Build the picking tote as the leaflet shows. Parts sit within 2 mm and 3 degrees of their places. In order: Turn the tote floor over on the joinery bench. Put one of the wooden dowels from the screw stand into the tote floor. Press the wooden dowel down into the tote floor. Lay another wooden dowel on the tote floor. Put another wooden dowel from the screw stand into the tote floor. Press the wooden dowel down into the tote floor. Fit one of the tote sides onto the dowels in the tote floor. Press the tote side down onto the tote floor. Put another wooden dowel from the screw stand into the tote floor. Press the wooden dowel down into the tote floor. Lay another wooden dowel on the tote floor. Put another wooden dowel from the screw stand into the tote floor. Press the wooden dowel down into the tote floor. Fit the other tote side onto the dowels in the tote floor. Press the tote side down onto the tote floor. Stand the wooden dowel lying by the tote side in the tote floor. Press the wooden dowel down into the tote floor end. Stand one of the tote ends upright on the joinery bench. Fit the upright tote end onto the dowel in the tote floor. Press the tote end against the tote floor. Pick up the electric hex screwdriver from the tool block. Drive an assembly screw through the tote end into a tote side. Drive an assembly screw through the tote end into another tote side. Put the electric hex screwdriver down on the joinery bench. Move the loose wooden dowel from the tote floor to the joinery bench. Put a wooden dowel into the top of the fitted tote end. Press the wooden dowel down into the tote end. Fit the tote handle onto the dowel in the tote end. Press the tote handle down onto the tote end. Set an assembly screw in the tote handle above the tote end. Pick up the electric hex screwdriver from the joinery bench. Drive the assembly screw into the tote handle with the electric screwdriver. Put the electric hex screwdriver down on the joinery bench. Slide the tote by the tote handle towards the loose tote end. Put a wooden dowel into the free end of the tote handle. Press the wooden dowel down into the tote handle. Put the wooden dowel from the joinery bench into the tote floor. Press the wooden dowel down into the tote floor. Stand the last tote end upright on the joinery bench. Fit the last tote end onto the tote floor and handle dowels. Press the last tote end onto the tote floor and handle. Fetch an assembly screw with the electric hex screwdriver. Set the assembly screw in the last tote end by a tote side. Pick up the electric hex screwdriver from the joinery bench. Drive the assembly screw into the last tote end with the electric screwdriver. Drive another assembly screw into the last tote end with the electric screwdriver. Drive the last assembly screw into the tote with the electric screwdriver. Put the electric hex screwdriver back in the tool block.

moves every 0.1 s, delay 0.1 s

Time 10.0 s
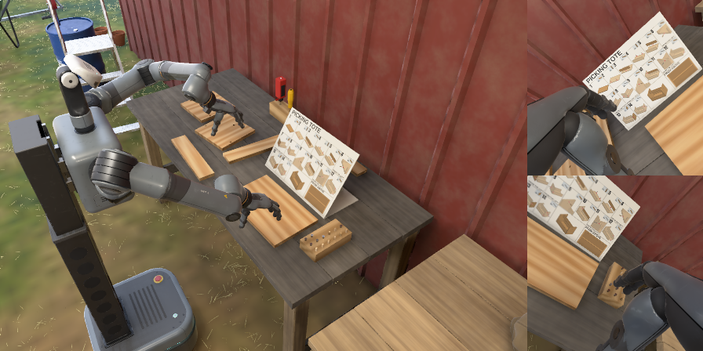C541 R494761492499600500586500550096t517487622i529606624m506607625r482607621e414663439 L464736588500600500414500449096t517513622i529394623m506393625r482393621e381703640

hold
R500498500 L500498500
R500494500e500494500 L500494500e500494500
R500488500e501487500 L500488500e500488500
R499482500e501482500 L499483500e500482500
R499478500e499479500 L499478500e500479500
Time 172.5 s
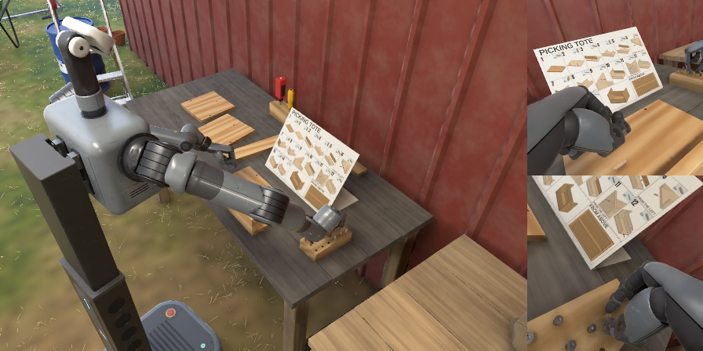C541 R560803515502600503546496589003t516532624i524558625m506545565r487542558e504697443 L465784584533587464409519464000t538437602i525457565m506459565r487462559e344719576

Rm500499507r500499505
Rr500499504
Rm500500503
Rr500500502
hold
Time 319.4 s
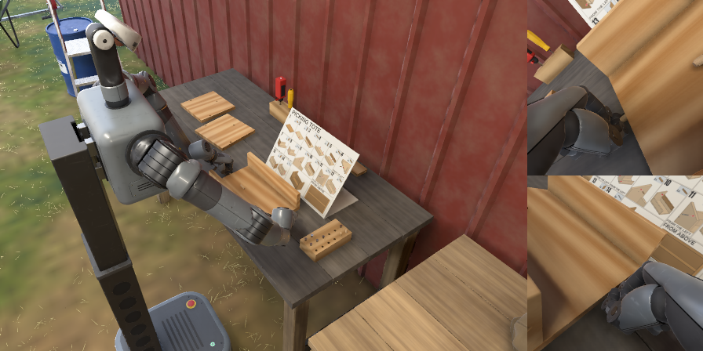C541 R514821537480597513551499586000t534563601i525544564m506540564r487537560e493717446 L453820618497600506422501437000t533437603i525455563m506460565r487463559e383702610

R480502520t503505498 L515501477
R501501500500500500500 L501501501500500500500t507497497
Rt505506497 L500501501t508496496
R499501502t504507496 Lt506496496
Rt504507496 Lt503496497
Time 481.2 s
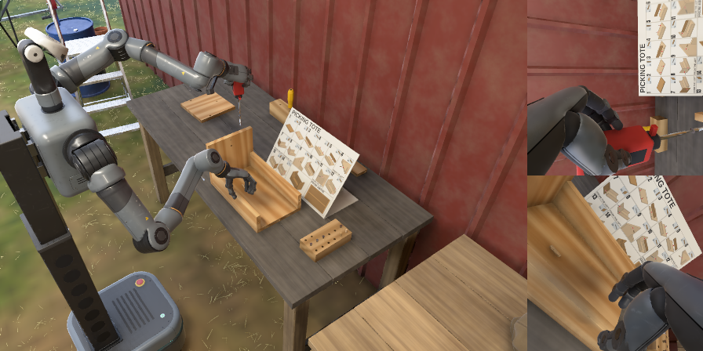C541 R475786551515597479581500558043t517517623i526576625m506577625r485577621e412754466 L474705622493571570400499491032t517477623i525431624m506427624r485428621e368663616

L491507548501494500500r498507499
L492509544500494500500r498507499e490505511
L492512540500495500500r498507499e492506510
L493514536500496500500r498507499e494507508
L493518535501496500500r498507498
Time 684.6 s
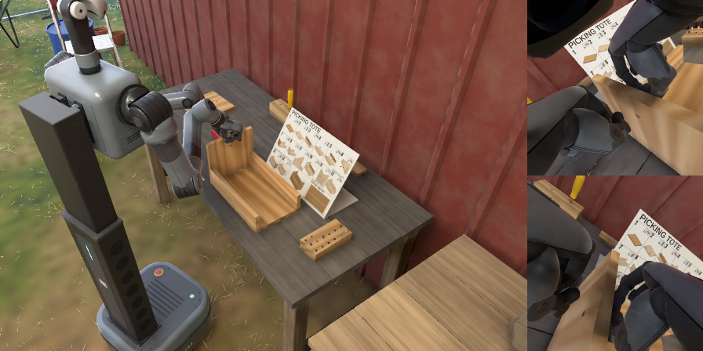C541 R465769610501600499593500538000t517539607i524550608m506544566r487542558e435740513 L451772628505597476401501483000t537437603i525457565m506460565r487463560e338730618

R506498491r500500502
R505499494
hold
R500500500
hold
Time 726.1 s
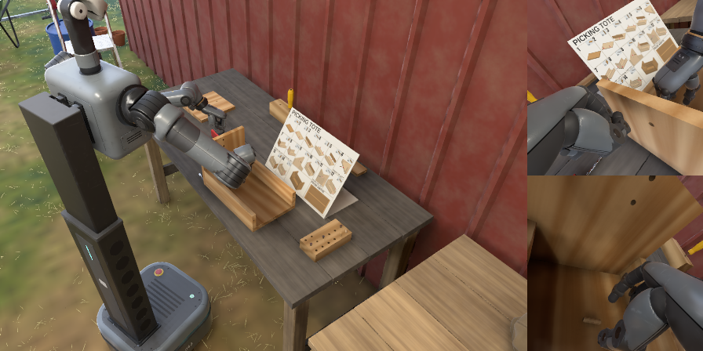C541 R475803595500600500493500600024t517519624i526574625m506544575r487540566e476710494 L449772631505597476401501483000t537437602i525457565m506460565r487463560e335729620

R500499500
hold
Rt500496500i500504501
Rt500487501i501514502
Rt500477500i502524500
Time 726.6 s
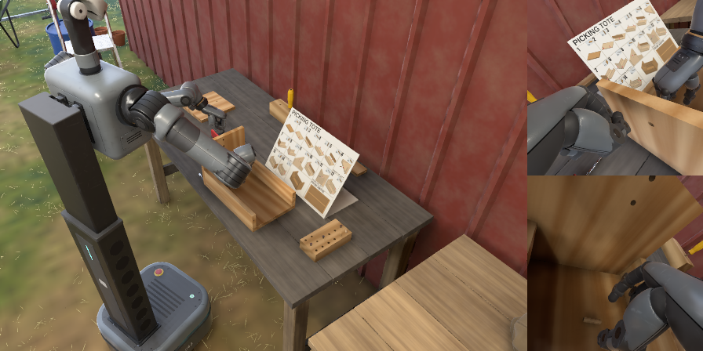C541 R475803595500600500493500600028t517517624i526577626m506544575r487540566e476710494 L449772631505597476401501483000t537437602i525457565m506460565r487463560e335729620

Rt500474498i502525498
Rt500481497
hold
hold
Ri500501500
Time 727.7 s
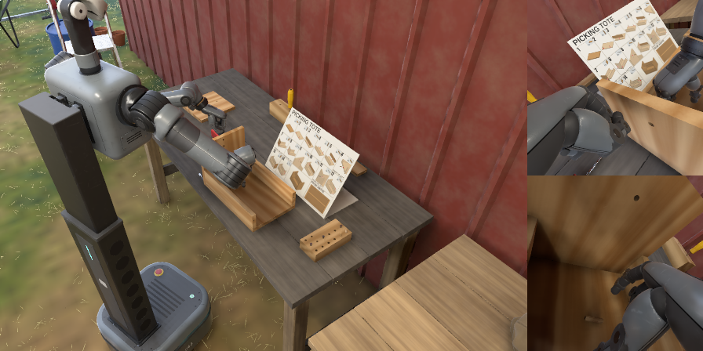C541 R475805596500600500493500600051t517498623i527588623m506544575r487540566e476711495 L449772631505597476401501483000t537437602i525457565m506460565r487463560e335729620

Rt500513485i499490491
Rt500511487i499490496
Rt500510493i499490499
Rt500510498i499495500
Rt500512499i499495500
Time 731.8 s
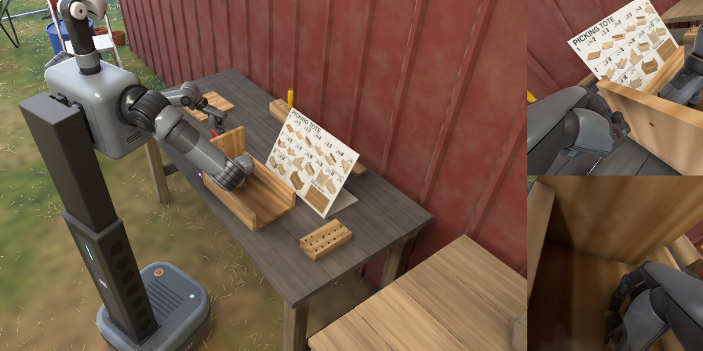C541 R473815594500600500492500600000t517535608i524553610m506544575r487540567e472716497 L449772631505597476401501483000t537437602i525457565m506460565r487463560e335729620

Rt501503498i500497497m500500497r500500497
hold
Rt501504498i500495497m500500497r500500497
Rm500500497r500500497
hold
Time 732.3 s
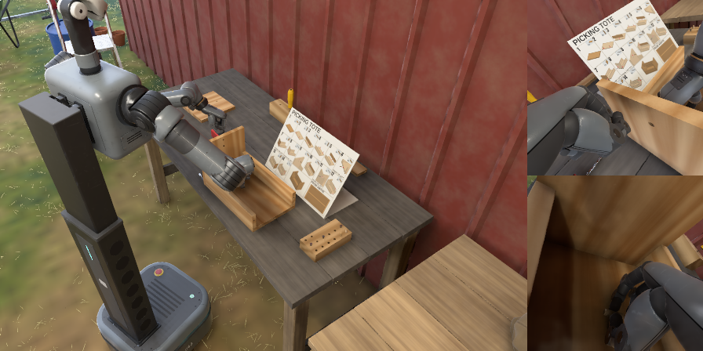C541 R473815594500600500492500600000t517536607i524553609m506544571r487541563e472716497 L449772631505597476401501483000t537437602i525457565m506460565r487463560e335729620

Rt500504499m500500497r500500497
hold
Rm500500497r500501497
hold
hold
Rm500501498r500501499
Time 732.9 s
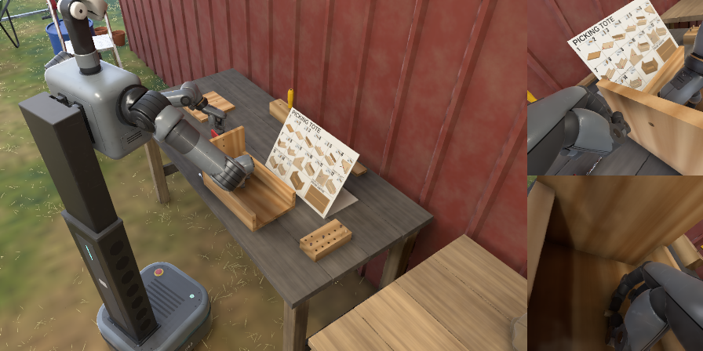C541 R473815594500600500492500600000t517536607i524553609m506544567r487541558e472716497 L449772631505597476401501483000t537437602i525457565m506460565r487463560e335729620

hold
R500497500
R500494500
R500493500
R499494500
R500494500
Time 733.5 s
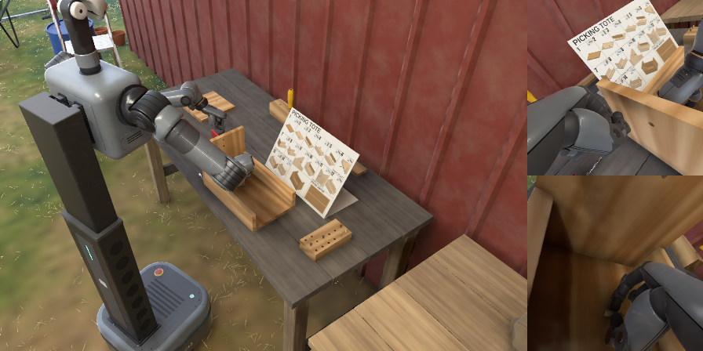C541 R473813595500600500492500600000t517536607i524553609m506545565r487542558e473715497 L449772631505597476401501483000t537437602i525457565m506460565r487463560e335729620

R500493500
R500492500
R500492499
R500494500
R500498500
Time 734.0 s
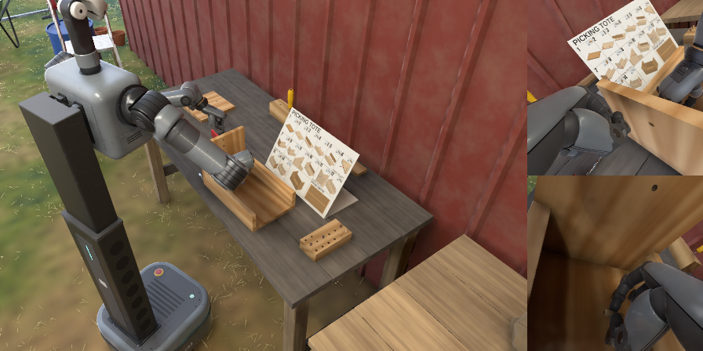C541 R473809594500600500492500600000t517536607i524553609m506545565r487542558e474713495 L449772631505597476401501483000t537437602i525457565m506460565r487463560e335729620

hold
hold
hold
R507500488500508500500
R514500475500516500500
R516500468501519500500
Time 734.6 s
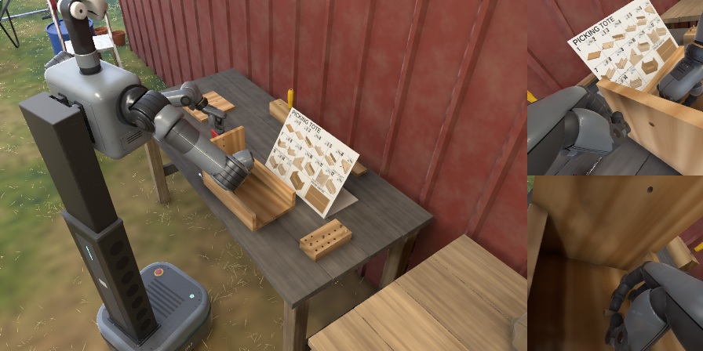C541 R474809593500600500497500600000t517536607i524553609m506545565r487542558e473714493 L449772631505597476401501483000t537437602i525457565m506460565r487463560e335729620

R517500469501519500500
R517500469500519500500
R517500470500518499500
R517501471500518499500
R517501470499519500500
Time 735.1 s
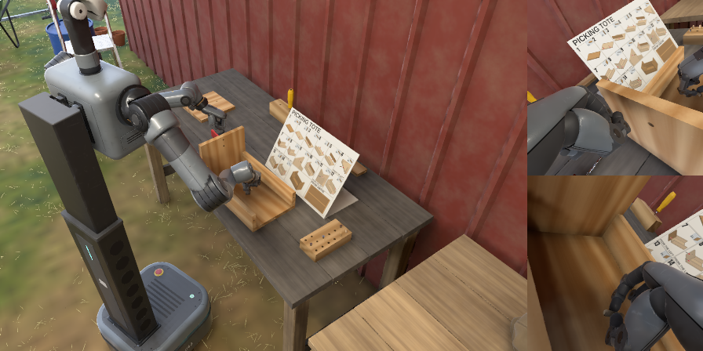C541 R483808576500600501532500595000t517536607i524553609m506545565r487542558e459718476 L449772631505597476401501483000t537437602i525457565m506460565r487463560e336729620

R517500469499519500500
R517500470500519499500e476504486
R517500470500519499500e476504488
R517501470500519500500
R516501471500518500500
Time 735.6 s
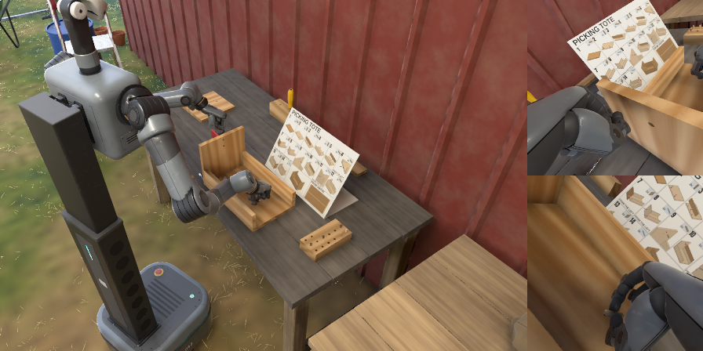C541 R493808559500600500563500577000t517536607i524553609m506545565r487542558e446720467 L449772631505597476401501483000t537437602i525457565m506460565r487463560e336729620

R517500471500518500500
R517500470500519499500
R517500470499519499500
R516500470499519500500
R516500472500518500500
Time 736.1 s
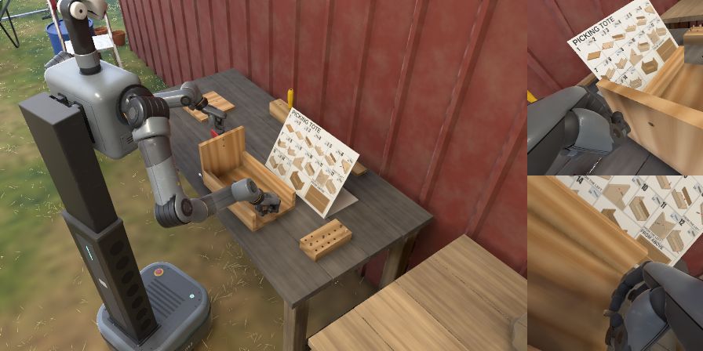C541 R504808541500600500588500547000t517536607i524553609m506545565r487542558e432723465 L449772631505597476401501483000t537437602i525457565m506460565r487463560e335729620

R515502473500517500500 Li500500499
R513505475500515500500e492504503
R508512479500509499500
R503518484499504499500
R500518491
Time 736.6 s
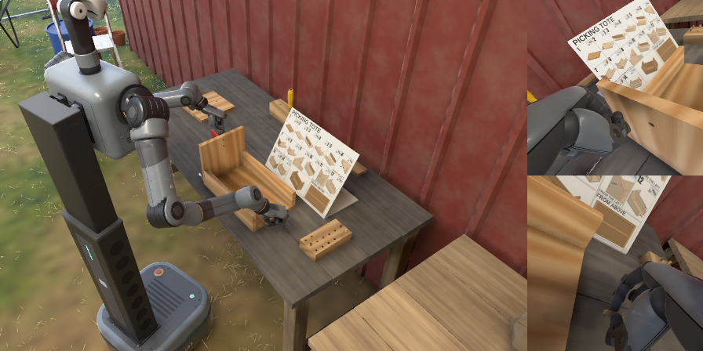C541 R510811529500600500597500524000t517536607i524553609m506545565r487542558e428725466 L449772631505597476401501483000t537437602i525457565m506460565r487463560e335729620

R500515495500500500500
R500512498
R500508499
R499504500
Rt501503499i499496498
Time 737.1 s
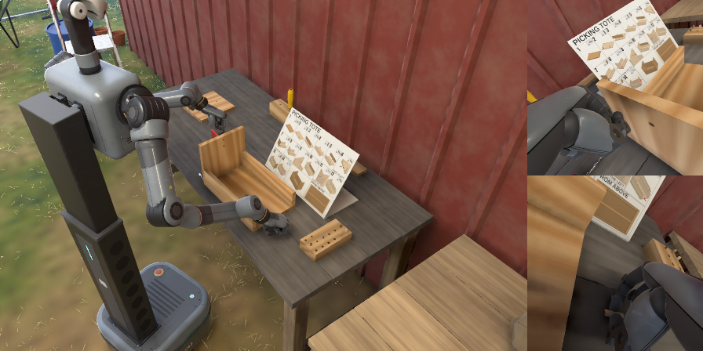C541 R510819526500600500597500523000t517536607i524553609m506545565r487542558e427728469 L449772631505597476401501483000t537437602i525457565m506460565r487463560e336729620

R500500501t501501499i500499499
Rt500499500i500501500
Rt500498500i500502500
Rt500498500i500502500
Rt500497500i500503500
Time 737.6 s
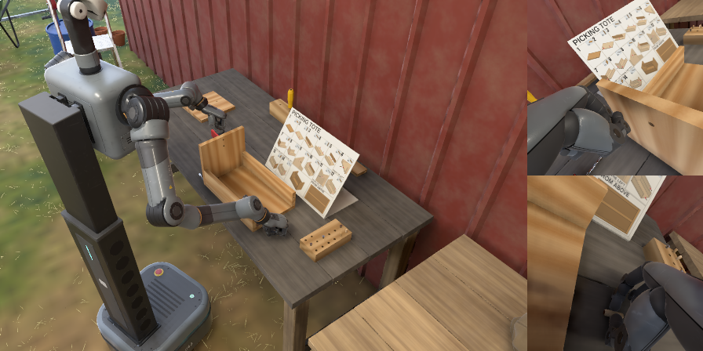C541 R510819526500600500597500523000t517534607i525555609m506545565r487542558e427728469 L449772631505597476401501483000t537437602i525457565m506460565r487463560e336729620

Rt500494500i501507500m500499503r500499503
Rt500496500i501507500m500499505r500499505
Rt500498500m500499507r500499505
Rm500500506r500499505
Rm500500504r500499504
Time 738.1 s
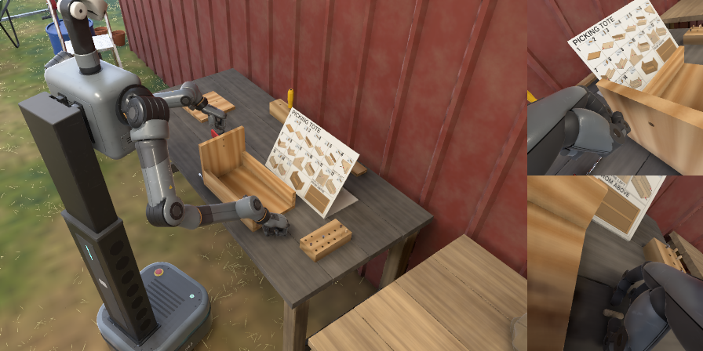C541 R510819526500600500597500523007t517530607i525562609m506544571r487541563e427728469 L449772631505597476401501483000t537437602i525457565m506460565r487463560e336729620

Rm500500503
hold
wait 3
R500498500
R500489500
R500479499
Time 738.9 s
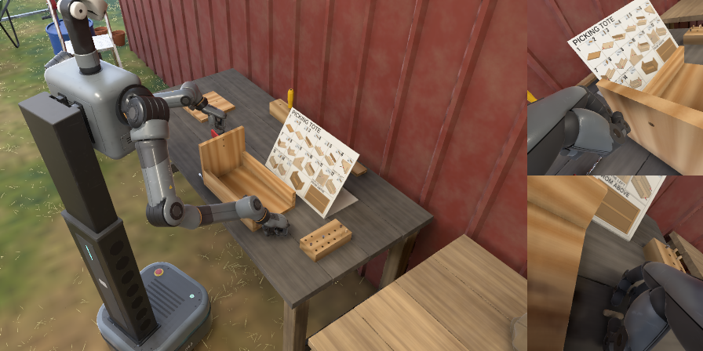C541 R510819526500600500597500523007t517530607i525563609m506544575r487540566e427728469 L449772631505597476401501483000t537437602i525457565m506460565r487463560e336729620

R500474499
R500475500
R499485500 Li500501500
hold
R500500500
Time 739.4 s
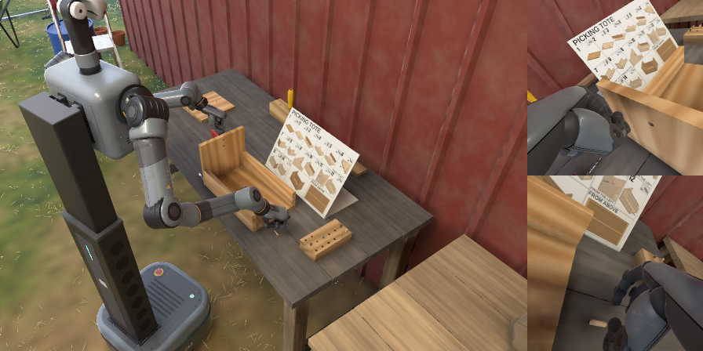C541 R510808526500600500597500523007t517530607i525563609m506544575r487540566e427724463 L449772631505597476401501483000t537437602i525457565m506460565r487463560e336729620

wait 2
Li500500499
Rt500500502i500501502
Rt500493509i501510510
Rt499478515i502526515
Rt500466513i503535511
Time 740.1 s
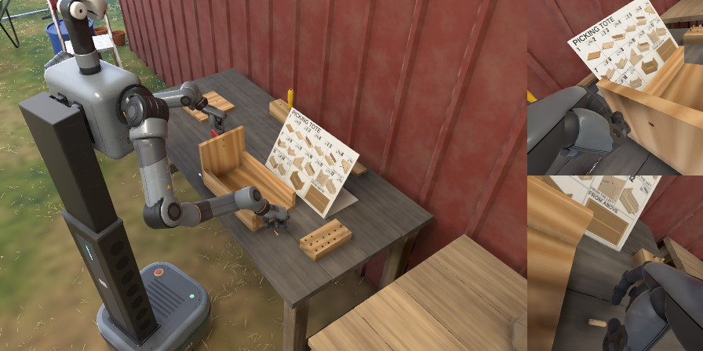C541 R510808526500600500597500523010t517528611i526566614m506544575r487540566e427723463 L449772631505597476401501483000t537437602i525457565m506460565r487463560e336729620

Rt501467505i503529503
Ri502517499
Rt500490498
hold
hold
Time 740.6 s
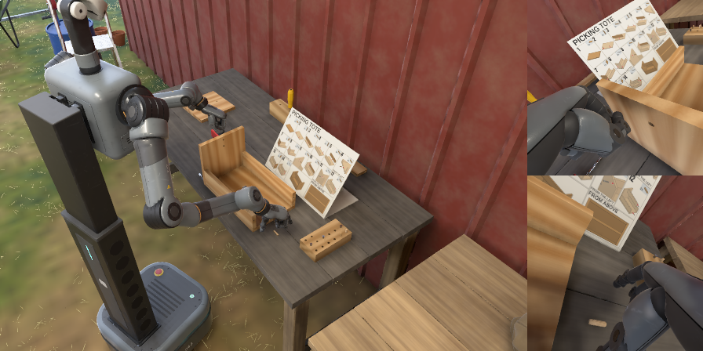C541 R510808526500600500597500523070t517488622i529606624m506544575r487540566e427723463 L449772631505597476401501483000t537437602i525457565m506460565r487463560e336729620

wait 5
R519487497500504500500t500509502i499493502e514496499
R538475494500508499500t500515502i499487502e525494500
R547470494500509499500t500517502i499485501
R547472493500509499500t500513500i499490499
R547474493500510499500t500511499i499491499
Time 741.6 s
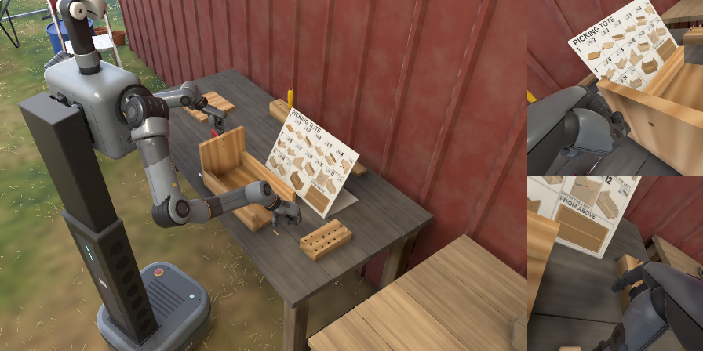C541 R523800524501600500599499514051t517501624i528593626m506544575r487540566e435722464 L449772631505597476401501483000t537437602i525457565m506460565r487463560e336729620

R547479493500510499500t500512500i499489500
R547487493500510499500t500514500i499487500
R548495493500510499500t500511500i499488500
R549503492500510499500t500507500i499488500e531501528
R549508492500510498500t500506500i499488500e532500533
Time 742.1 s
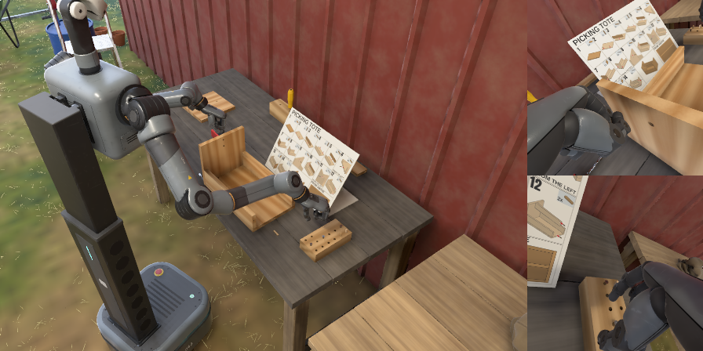C541 R549791520502600500600498495023t517520624i526575625m506544575r487540566e451722473 L449772631505597476401501483000t537437602i525457565m506460565r487463560e335729620

R550512492500510498500t500508500i500495500
R547513494500509499500t500504500i500495500
R529508497500506499500t500502499i499495499m500500499
R508502499t500501500i500498500m500501500
Ri500499500m500501500
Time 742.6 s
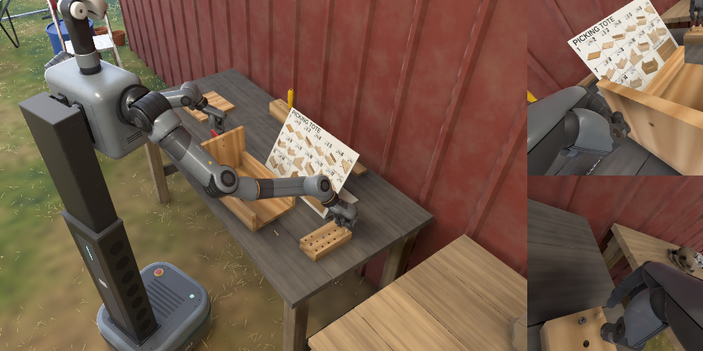C541 R574796517503600501598498479010t517527623i525563625m506544575r487540566e467720494 L449772631505597476401501483000t537437602i525457565m506460565r487463560e335729620

Rt500504499i500496499m500500499r500500499
Rt499500500i500499500m500499500r500500501
Rt500503499i500497499m500499499r500500499
R501502501t500500501i500503501m500500501r500500501
hold
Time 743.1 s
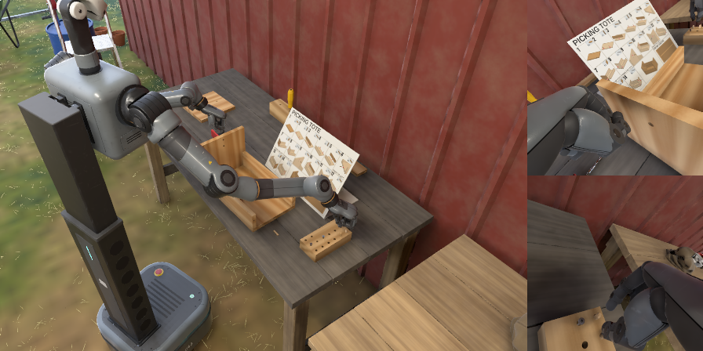C541 R573796517504600500598497479006t517529623i525560624m506544574r487540566e467721494 L449772631505597476401501483000t537437602i525457565m506460565r487463560e336729620

hold
hold
hold
hold
R504505501 L500500500
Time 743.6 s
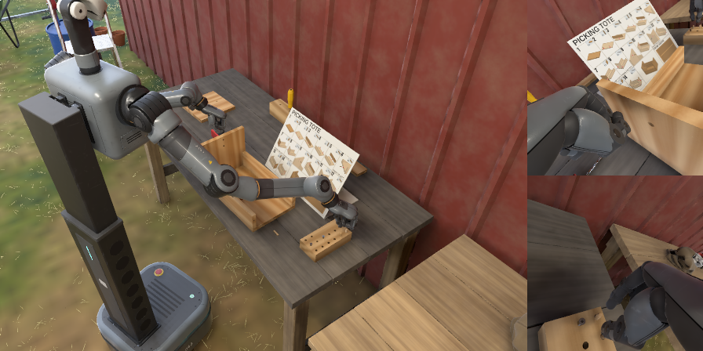C541 R573796517504600500598496479007t517530624i525563625m506544575r487540567e467721494 L449772631505597476401501483000t537437602i525457565m506460565r487463560e336729620

R508510502
R507511502
R503511501
R500511500
R499509499
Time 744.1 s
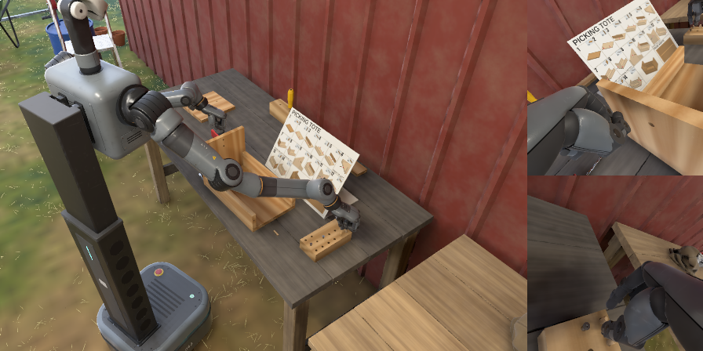C541 R576801518503600500598497479007t517530624i525563625m506544575r487540567e470720501 L449772631505597476401501483000t537437602i525457565m506460565r487463560e335729620

R499505499
hold
hold
Rt500504500i500496500
Rt500506500i499494500
Rt500506500i499494500
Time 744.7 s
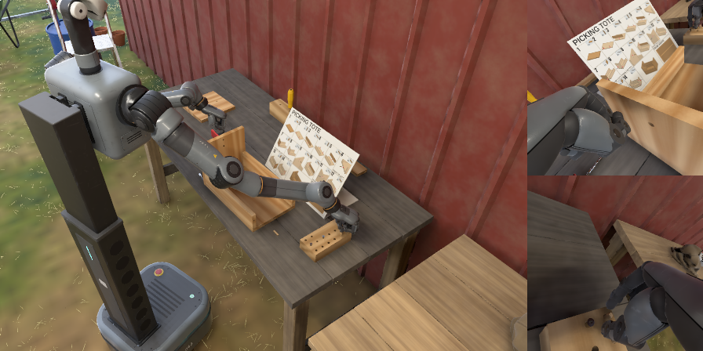C541 R576804517504600500598496479006t517530624i525562625m506544575r487540567e470720503 L449772631505597476401501483000t537437602i525457565m506460565r487463560e335729620

Rt500506500i499493500
Rt500506500i499493500
Rt500502499i500496499
Rt501506498i500494497m500500498r500500499
Rt501508497i499492496m500500497r500500497
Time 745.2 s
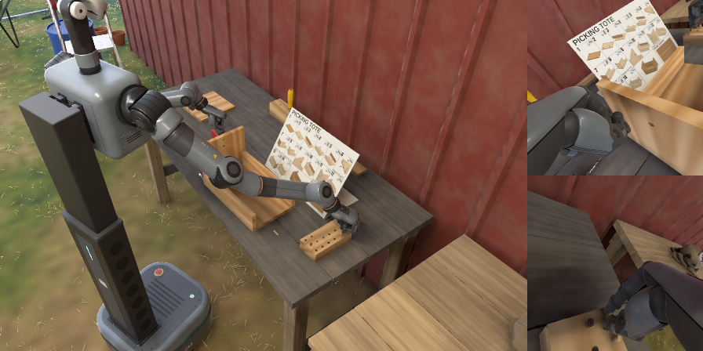C541 R576804518504600500598496479000t516536625i524555626m506544575r487540567e470720503 L449772631505597476401501483000t537437602i525457565m506460565r487463560e335729620

Rt501509497i499492497m500500497
Rt502509498m500500497r500500497
Rt503508498m500500497r500500497
Ri499491497m500500497r500500497
hold
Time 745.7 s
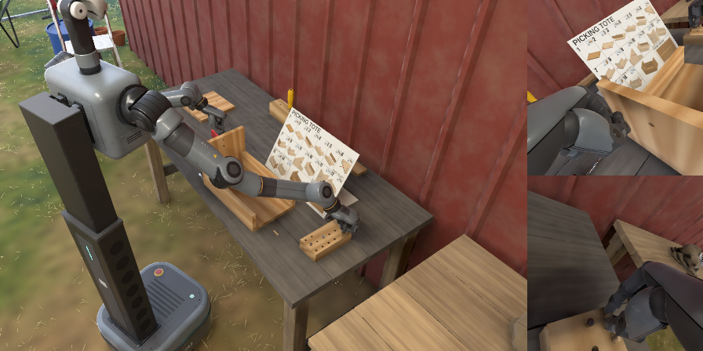C541 R576804517504600500598496479000t515538624i524555625m506544570r487540563e470720503 L449772631505597476401501483000t537437602i525457565m506460565r487463560e335729620

Rm500500497r500500497
hold
hold
R500499500m500500498r500501499
R500495500
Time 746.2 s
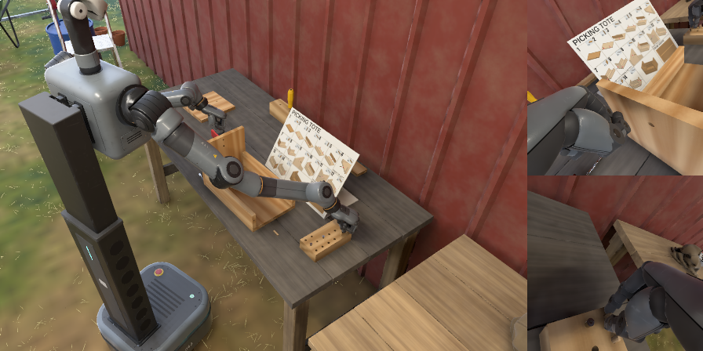C541 R576804517504600500598496479000t516537624i524555625m506544567r487540559e470720503 L449772631505597476401501483000t537437602i525457565m506460565r487463560e335729620

R500491500
R500489500
R500488499
R500486500
R500486500
